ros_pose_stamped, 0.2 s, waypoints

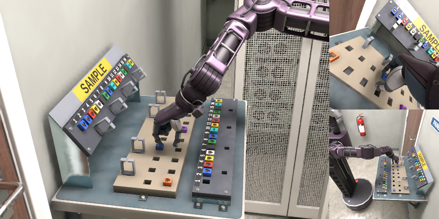R 583 -12 56, 0 0 -100, 100 3 0, 16, tips 13 20 105, 13 59 106, 5 36 63, -8 33 56, -18 33 51. Base. Camera 380 789 597, 22 -85 -47, -97 -23 -5
pose: {position: {x: 0.5829, y: -0.0120, z: 0.0556}, orientation: {x: -0.696, y: -0.718, z: 0.000, w: 0.003}}
gripper: {position: 0.0156}
thumb: {thumb_x: 0.0129, thumb_y: 0.0195, thumb_z: 0.1048}
index: {index_x: 0.0129, index_y: 0.0590, index_z: 0.1057}
middle: {middle_x: 0.0052, middle_y: 0.0364, middle_z: 0.0628}
ring: {ring_x: -0.0081, ring_y: 0.0332, ring_z: 0.0556}
little: {little_x: -0.0180, little_y: 0.0327, little_z: 0.0506}
base: {forward: 0.0000, left: 0.0000, turn_left: 0.000}

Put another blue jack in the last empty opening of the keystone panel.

pose: {position: {x: 0.6030, y: -0.0278, z: 0.0536}, orientation: {x: -0.698, y: -0.716, z: -0.002, w: -0.001}}
gripper: {position: 0.0157}
thumb: {thumb_x: 0.0127, thumb_y: 0.0199, thumb_z: 0.1048}
index: {index_x: 0.0127, index_y: 0.0593, index_z: 0.1058}
middle: {middle_x: 0.0051, middle_y: 0.0365, middle_z: 0.0632}
little: {little_x: -0.0178, little_y: 0.0320, little_z: 0.0501}
base: {forward: -0.0002, left: 0.0002, turn_left: -0.001}
